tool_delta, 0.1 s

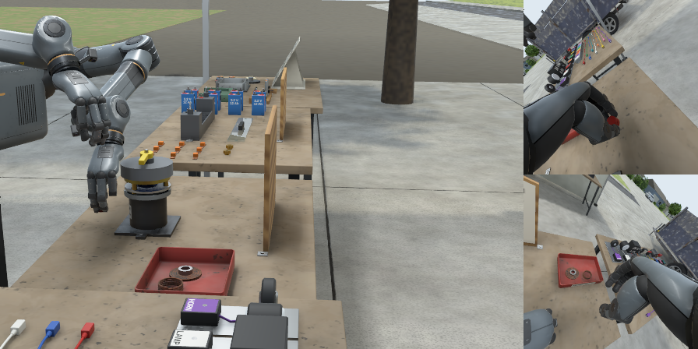R -346 298 1352, 1 100 0, 69 0 -73, 33, tips 17 22 123, 26 71 124, 6 71 124, -13 40 67. L -362 483 1467, 1 100 -1, -4 1 100, 13, tips 16 -30 124, 25 -60 125, 6 -60 125, -13 -42 56. Base. Camera 591, 0 27 96, 100 -1 0

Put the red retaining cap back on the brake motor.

R500500500500500500499t500500500i500500500m500500501r500500500 L482529463499500500487t503479493i499511496m500509496r500500500 B500500500
